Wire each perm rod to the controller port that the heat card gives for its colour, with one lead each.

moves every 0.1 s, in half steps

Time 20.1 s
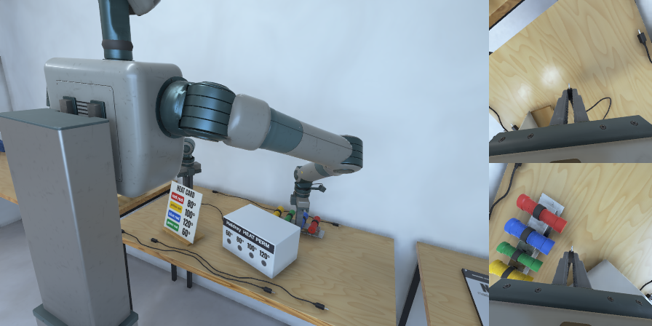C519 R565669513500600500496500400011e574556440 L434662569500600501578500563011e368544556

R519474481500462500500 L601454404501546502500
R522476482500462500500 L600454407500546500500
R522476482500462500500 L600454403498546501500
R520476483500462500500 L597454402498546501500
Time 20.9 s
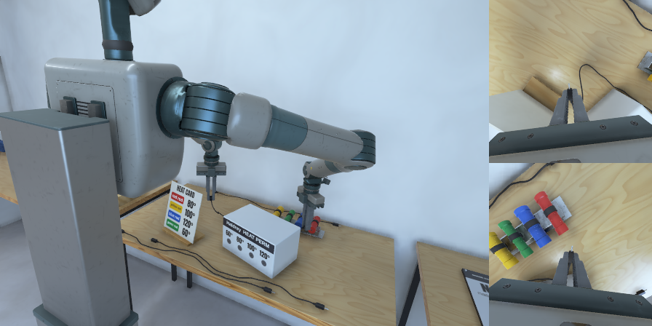C519 R573662508500600500539500408011e579550434 L467647537499600502599501514011e398536555

R523480484500462500500 L558462374497546499500
R523480484500462500500 L542466368497546499500
R523480484500462500500 L527472361498546501500
R522482486500464500500 L512482356499546498500
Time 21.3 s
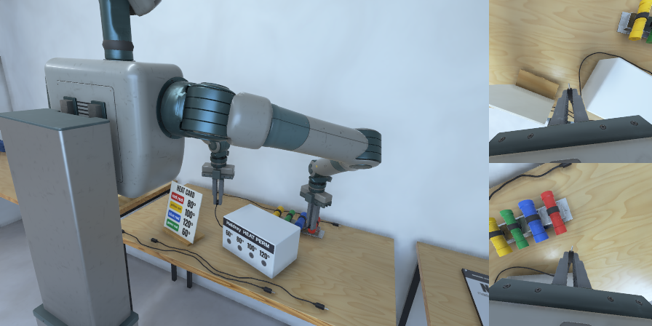C519 R578659505500600501560500420011e580548430 L477641514500600501599501484011e412534551

R520488490499466498500 L505494356499546498500
R515500498499468498500 L505516360497546499500
R506512506499466498500 L512538368498546501500e591540446
R498522513500466500500 L525564381498546501500e593554437
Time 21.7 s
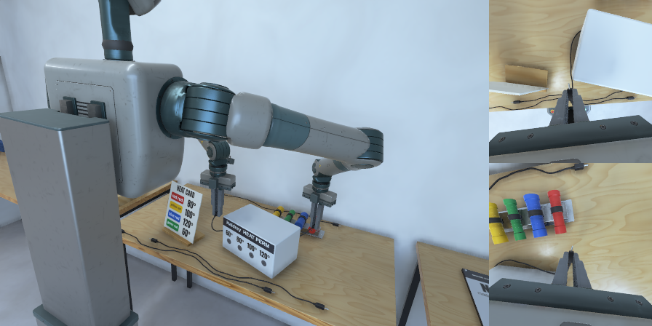C519 R581658504500600500574500433011e580548430 L479642491500600501591500459011e426537544

R495526515500464500500 L534586396499546498500
R493528516500464500500 L543602414499542498500
R492530514499466498500 L546608429499538498500e554598431
R492538510499474498500 L543600448499526498500e530604439
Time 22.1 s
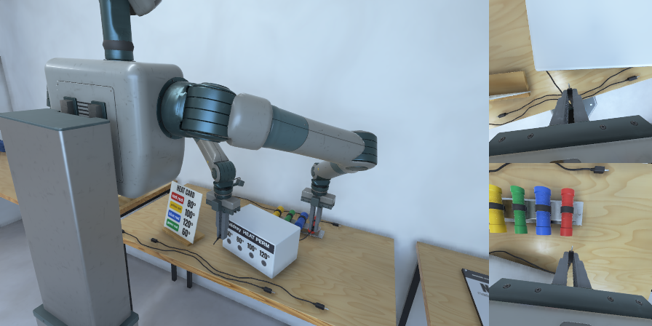C519 R580663507500600500586500449011e578551434 L486658475500600500578500438011e439550533

R492546505502482499500 L538584462499516498500e507606451
R495544503502490499500 L529564487e489592467
R496536500 L523544502e486562481
R497522499 L514526510e489536490
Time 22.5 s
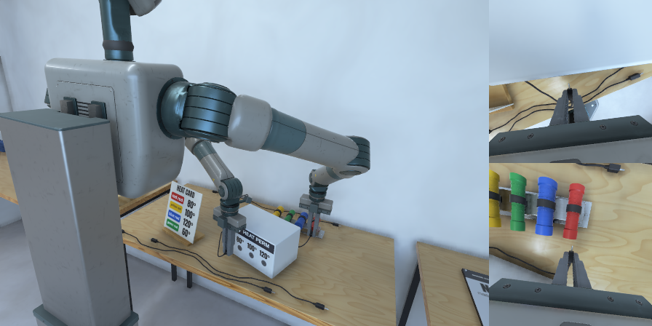C519 R580670508500600500590500457011e576556437 L491670471500600500574500432011e439565526

hold
hold
hold
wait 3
R494496499 L496498500
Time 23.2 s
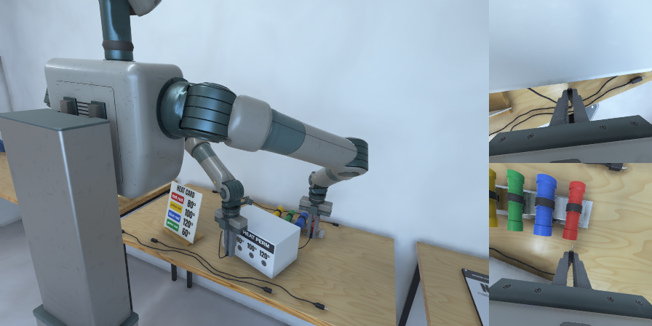C519 R580673508500600500590500457011e575557437 L493672472500600500574500432011e439567526

L494498501
hold
R497496499
hold
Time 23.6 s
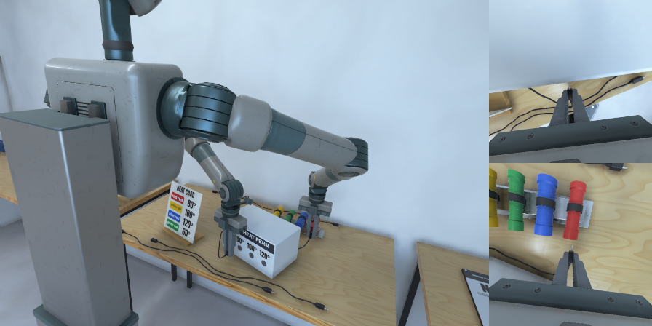C519 R579672508500600500590500457011e575557437 L492672473500600500574500433011e438567526

hold
R494496513 L509500504
R491496524 L517500508502502499500
R491498524 L523498514
R496498519500502500500 L519498516
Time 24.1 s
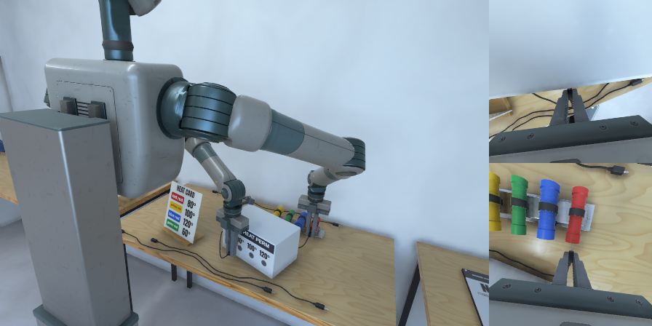C519 R579672511500600500590500457011e574557440 L495672474500600500573500432011e439566525

R501498513 L515498517500500500500
R504496514 L515498517
R508496521 L516498518502500499500
R511498526502500499500 L519498523
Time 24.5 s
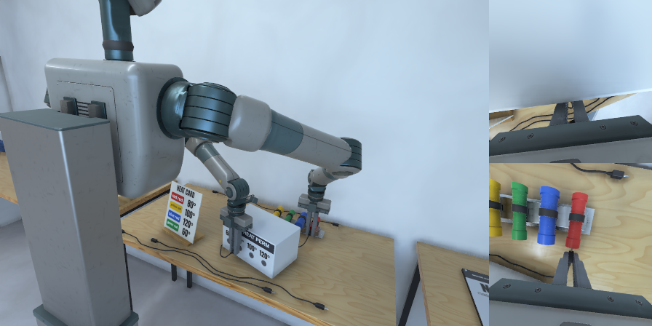C519 R580673513500600500590500456011e573558442 L498672476500600500573500432011e440566525

R513496532505500497500 L521498527504500495500
R514498534 L521498527504500495500
R512498530507500496500 L519498523
R510498524
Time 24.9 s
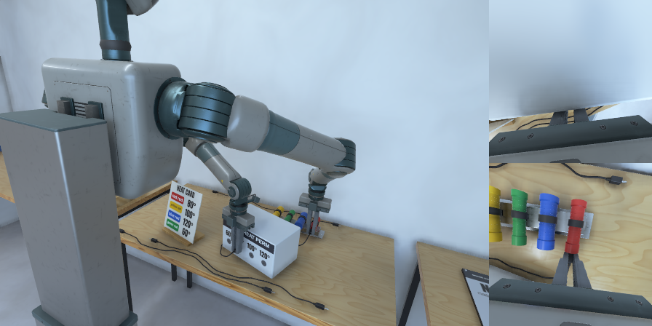C519 R581673516500600500590500456011e570560445 L500672479500600500573500432011e440566525

L512498516
R508498521 L510498513
R503496508503500498500 L500498504501500497500
R496496498502500499500 L492496495500500500500
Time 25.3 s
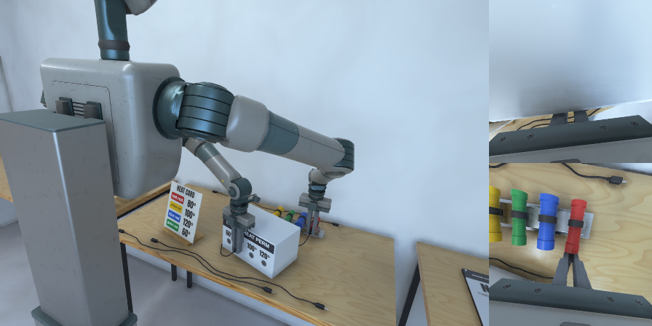C519 R581673516500600500590500456011e570560445 L500672479500600500573500432011e440566525

R494496494500500500500 L491496494
hold
hold
hold
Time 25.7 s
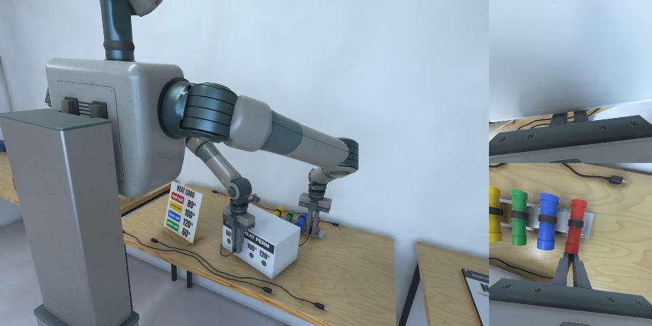C519 R581673516500600500590500456011e572559444 L500672479500600500573500432011e440565525

R494496499502500499511 L492496498500500500511
hold
R496496498
hold
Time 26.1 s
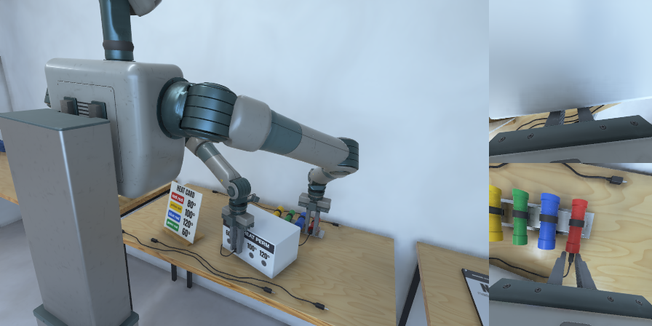C519 R580672515500600500590500456022e572559443 L499672478500600500573500432022e440565525

R499494498 L498496497
R498476497 L496474493
R496456493e513470499 L489448490500498500500
R494444483500502500500e521462485 L472420489500488500500
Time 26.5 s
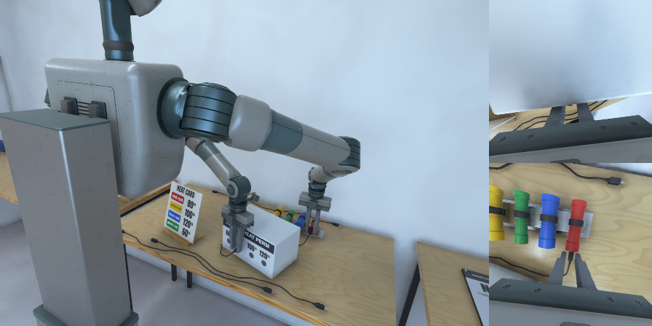C519 R581670515500600500590500456022e573557442 L499669478500600500573500432022e440563526

R493446469500506500500 L457408491500476500500
R489460448500518500500 L440420498500464500500
R487474430500530500500 L430442506500456500500
R486486417498538501500 L420464512500454500500
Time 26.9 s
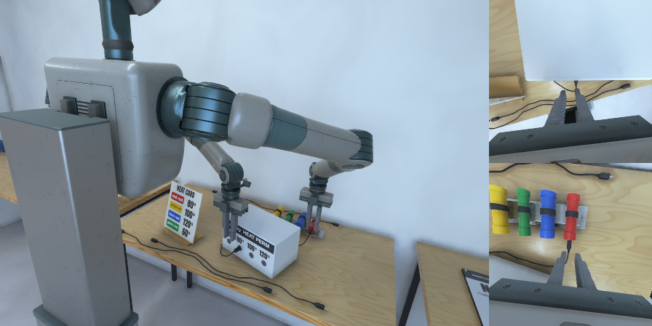C519 R579663508501600500586500449022e578550435 L491656477501600500584500445022e435557533

R487492414498542501500 L416476517500452500503
R487494414500544500500 L416482520500452500500
R487494414500544500503 L414486521498450501500
R485496415501544502500 L414490521498450501500
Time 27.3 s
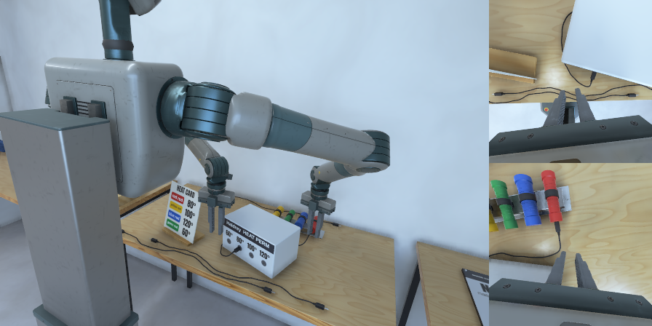C519 R578662494501600500571500429025e583548422 L477653480501600500596499470025e424558540

R487496414499544503500 L414492521499450503500
R487498414498544501500 L415496522501452502500
R487496414500546500503 L415498522501452502504
R488498416500546500500 L415502522500452500500
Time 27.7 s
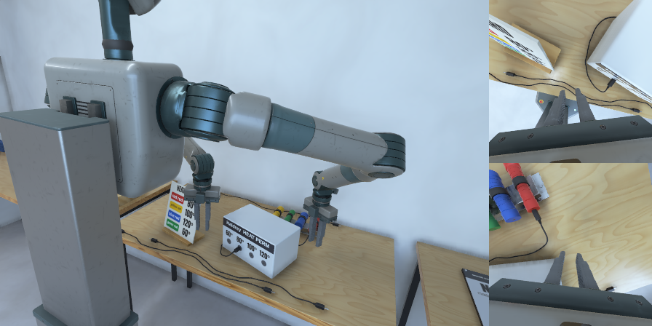C519 R576662480500600500551500414028e585547410 L464652484500600500600500498025e410561545

R487498414500544500500e508490434 L413504523500452500505
R485500415498544501500e507488435 L414506525500452500500
R487500414500544500500e505486436 L414508525500452500500
R488502416500544500500e502492435 L417510526500450500500
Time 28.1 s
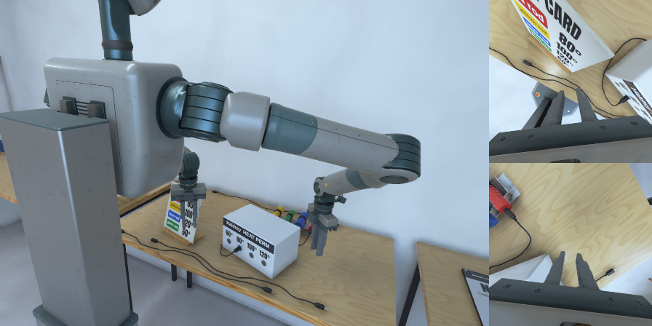C519 R574662466500600500527500404028e587545398 L450653488500600500597500526030e394564548

R488504416500544500500e500492432 L417512526500450500500
R488506416500544500500e498494436 L417514526501452502500
R487506414498546501500 L417514526501452502500
R488508416500546500500 L418516527500452500500
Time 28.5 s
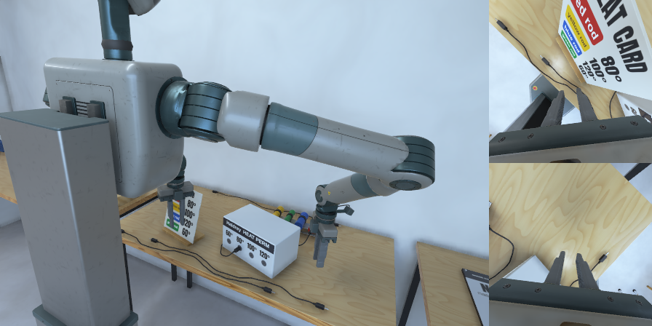C519 R573663452500600500501500400028e586543387 L437655492500600500585500552030e377567549

R488508416500544500500 L418518527500452500500
R488510416500544500500 L418520527500452500500
R489510415500544500500 L420522526500452500500e396504485
R488512413500544500500 L420528526500450500500e398502481
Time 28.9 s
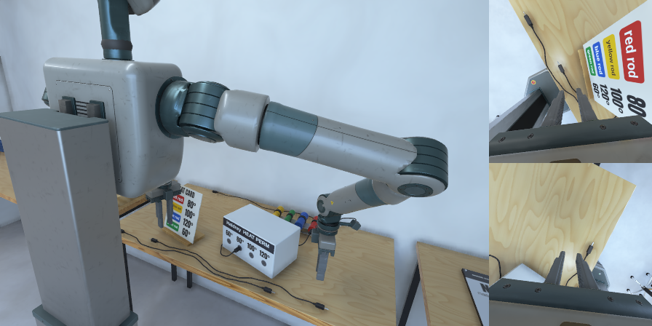C519 R571665439500600500476500403028e585542376 L424658497500600500568500574030e359569547

R489514415500540500500 L423534527500452500500
R490522426500530500500 L432550523500458500500
R490530443500520500500 L444564520500468500500
R493536466 L464568513
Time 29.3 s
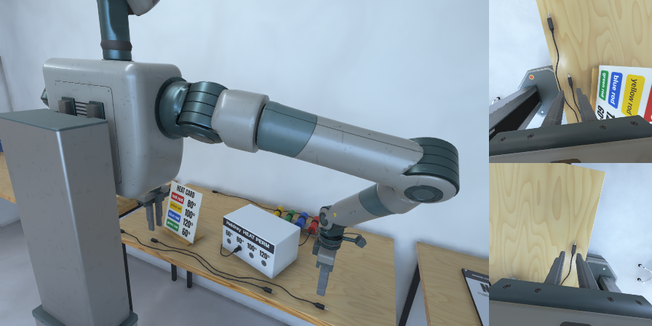C519 R570669426500600500458500409028e584541368 L412666501500600500548500588030e344570543

R497536483 L481558507
R500526496 L492536503
R497514499
hold
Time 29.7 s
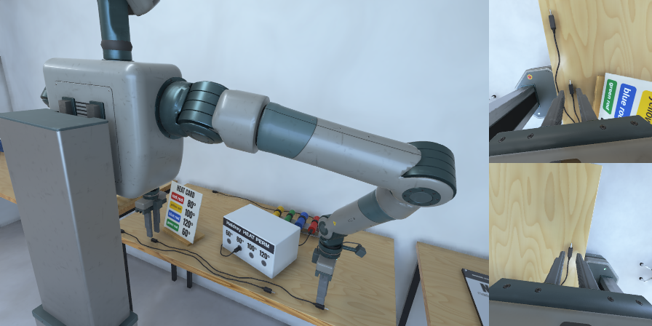C519 R569674424500600500456500410028e584543369 L410674502500600499544501590030e342573540

R496498498500500500500
hold
R499498498 L497500499
hold
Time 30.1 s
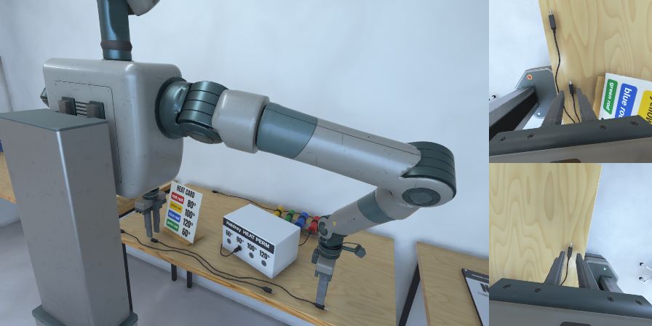C519 R569674424500600500456500410028e584543369 L410674502500600500545500590030e342574540

hold
hold
hold
R497510502500498500493 L500512500502500499491
R494524506 L504528502
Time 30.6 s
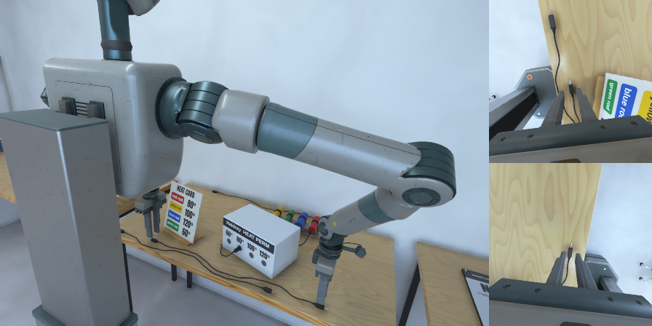C519 R569674424500600500456500410021e584543370 L410674502500600500545500590021e342574540

R494536506 L504538502e517516497
R495540503500498500500e502524529 L501540502
R498534501e501522528 L500534500500502500500
R497526499e502512522 L499526498
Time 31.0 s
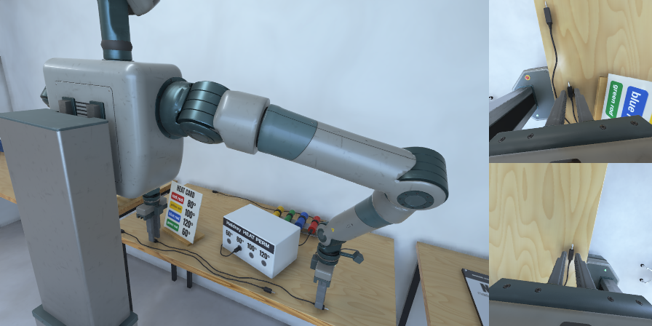C519 R569681425500600500457500410021e584547374 L411681503500600500545500589021e344576539

R497514499e501510516 L499516498
L497510499
R497502499 L497504499
R497500499
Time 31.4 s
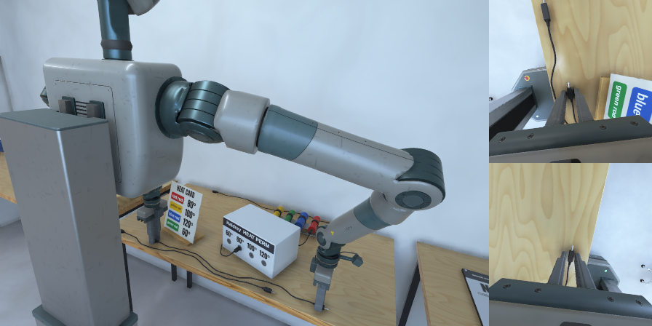C519 R569683425500600500457500410021e584548375 L411683503500600500545500589021e344577539

hold
R500498500500500500497 L497498499500500500497
hold
hold
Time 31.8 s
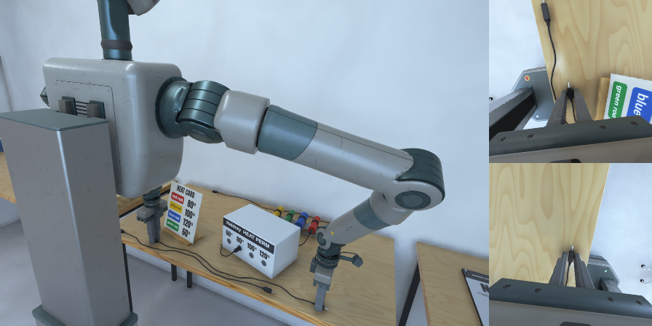C519 R569683425500600500457500410018e584548376 L411683503500600500545500589018e344577539

R497498499
R497498499500500500482 L497500499500500500482
hold
hold
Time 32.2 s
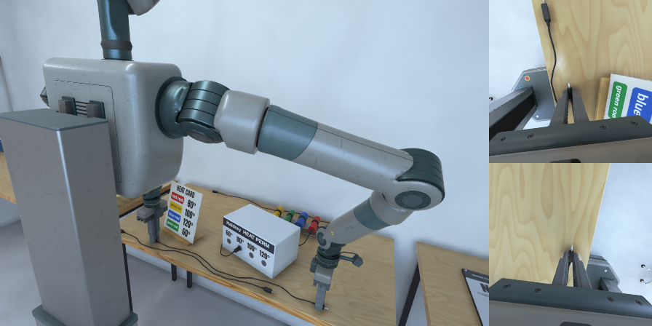C519 R569683425500600500457500410011e584548376 L411683503500600500545500589011e344577539

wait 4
R497472499 L499478498
R498444501 L501456497
R497408511500494500500 L511444484500508500500
R498386520500486500500 L523448469500516500500
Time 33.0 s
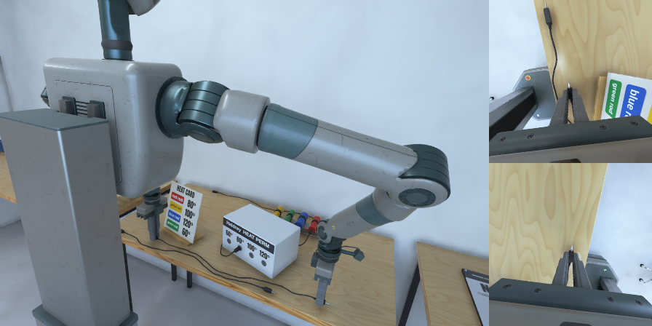C519 R569676426500600500458500409011e584544372 L411678502500600500546500589011e344575540

R500370533500476500500 L535462454500530500500
R501366544500466500500 L543472448501538502500
R501366551498460501500 L547478447501546502500e589510515
R501368558498458501500 L548480449499548503500e597508515
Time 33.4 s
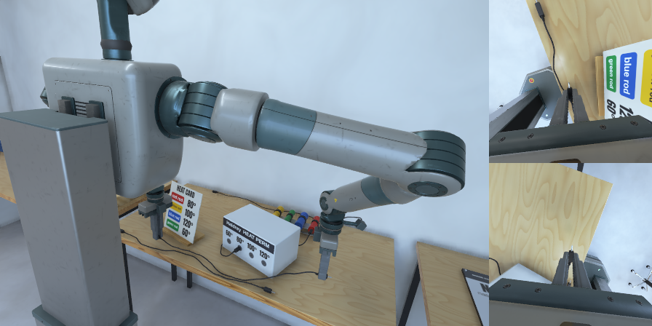C519 R570655432500600500474500404011e584536366 L418672494499600501562500578011e354577542

R503374569498456501500 L549482451499550503500e600504513
R502386583498456501500 L549482451499550503500e601504508
R504406601497456502500 L551482454499550503500e605502506
R505428617497456502500 L552482456499548503500e605498503
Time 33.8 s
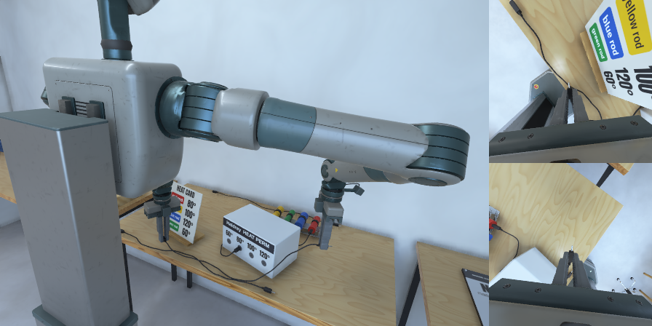C519 R571636445499600499498499400011e585533370 L427669486498600501582501557011e371578543

R506454631497456499500 L555482459499548503500
R504472639499456498500e517508638 L556480461501548502500
R501486641499456498500 L557480460501550502500
R496492641500456500500 L558482461500550500500
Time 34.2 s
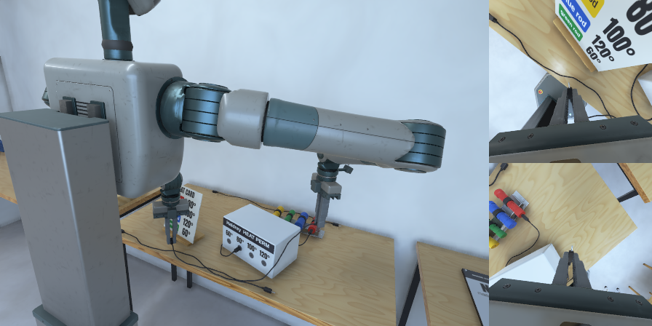C519 R572630467499600497523497403011e588534390 L436667480497600502595502533011e388577543

R492494642502456499500 L559482463500550500500
R487496642502456499500 L560484465500548500500
R485498643502456499500 L563482468499548498500
R483502643503456501500 L565484472499548498500
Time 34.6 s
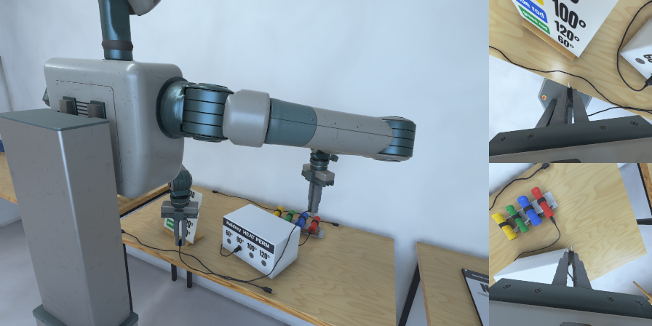C519 R571630491500600497547497412011e587537413 L447664474497600503600503505011e405574541

R479508640504456500500 L565486476498550497500
R474518636504456500500e458520630 L567488479498550497500
R465538625504456500500e452526627 L570492487496548498500
R454560608504456500500 L569496497497548499500
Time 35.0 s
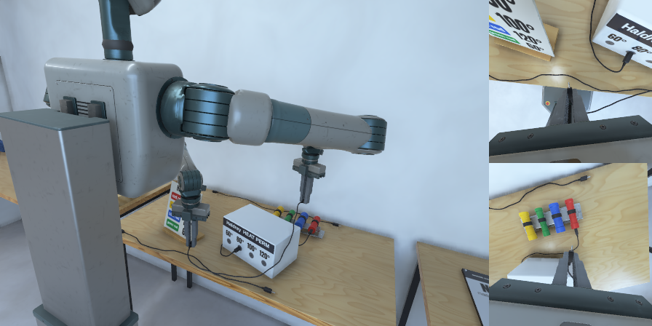C519 R567633514499600498568499427011e581540435 L458662471499600502597501476011e417569538

R443584575504456500500 L569504509497548499500
R438604541503458498500 L565510518498550497500
R435616510502460499500 L560516529498550497500
R436622492502464499500 L555520536499548498500
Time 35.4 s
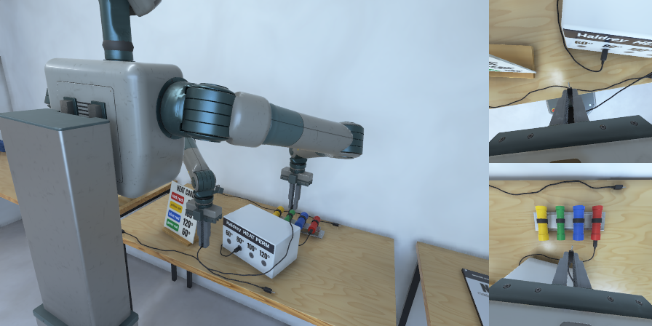C519 R558649523500600499584499445011e573549447 L469664473500600501587500450011e425564537

R447614486503474501500 L555528543499542498500
R458604486502484499500 L555532546499534498500
R476582491 L545534543499522498500
R485562495 L532530532
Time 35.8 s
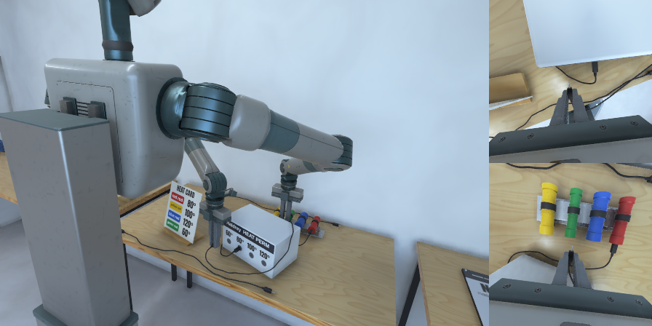C519 R551667521500600499590500456011e568559449 L479669481501600500574500433011e429561536

R494534499 L516520518
R494516499
hold
hold
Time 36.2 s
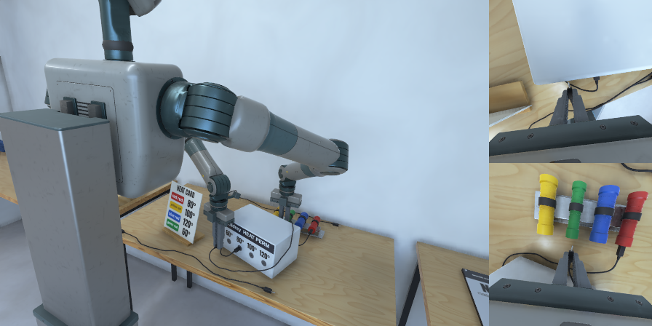C519 R550672521500600499590500456011e567562450 L481672483501600500573499432011e429562535

hold
R497498511501500502500 L509500504
R499498522 L520500509501500502500e518492491
R499498524 L525498513
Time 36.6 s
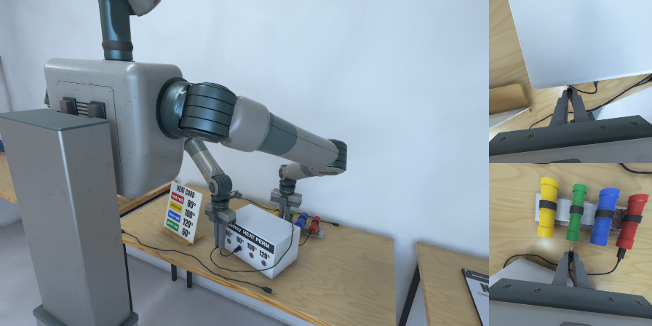C519 R551672523500600500590500456011e566562450 L482672483501600500573500432011e430562535

R501498521 L522498517
R502498515 L517498516
R505498516 L514498515
R508498521503500498500 L514498519501500497500
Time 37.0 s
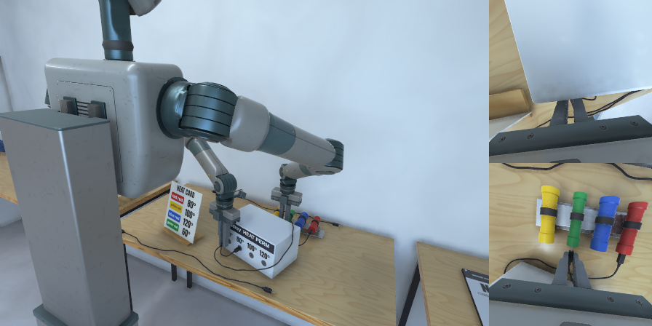C519 R552672526499600500590500456011e564562453 L486672486500600500573500432011e432560534

R511498529 L518498522502500496500
R514498534505500497500 L522498524504500495500
R516498537507500496500 L522498524
R513498532 L521498522504500495500
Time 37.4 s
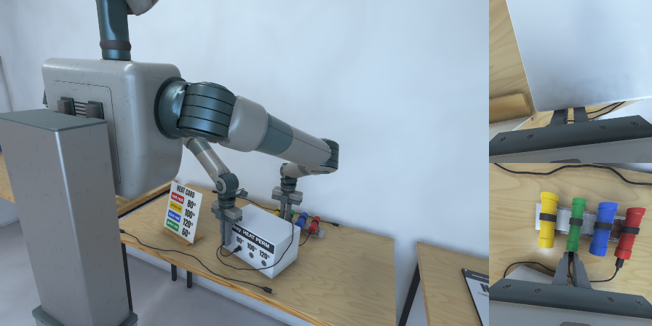C519 R553672529500600500590500456011e562563455 L488672489500600501573501432011e432560534

hold
R509498522
R508498521 L513498513
R501498509504500500500 L505498504502500496500
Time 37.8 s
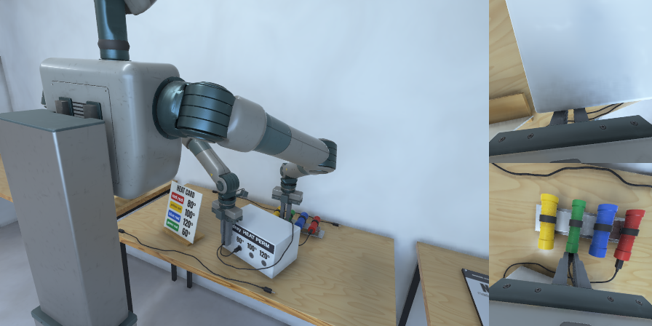C519 R553672529500600500590500456011e561564456 L488672489500600501573500432011e432560534

R496496498503500501500 L497498495499500498500
R494496494 L494498494
R494496494500500500500
L495498496500500500500
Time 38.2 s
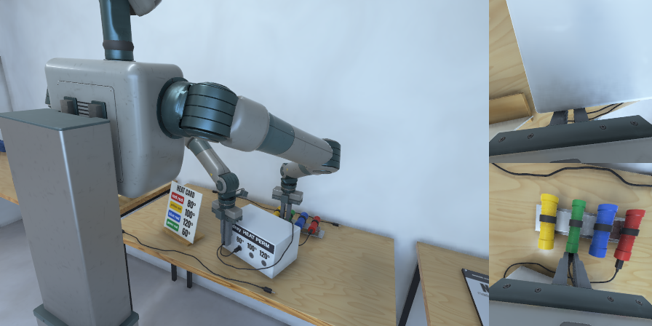C519 R553672529500600500590500456011e563563455 L488672489501600500573500432011e432560534

hold
hold
hold
R495496496500500500511 L495498496500500500511
hold
